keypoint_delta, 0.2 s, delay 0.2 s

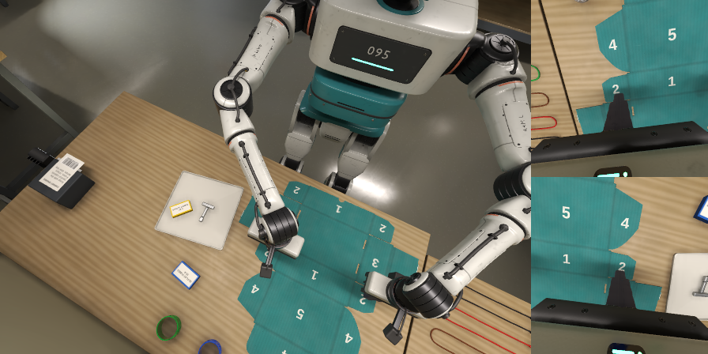R 42 750 122, 0 100 -1, -90 0 43, 0. L 308 751 -2, 0 100 0, -90 0 43, 0. Base. Camera 809, 3 91 42, 100 -3 0

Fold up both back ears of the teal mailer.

R499526500506500500497500504 L500525499
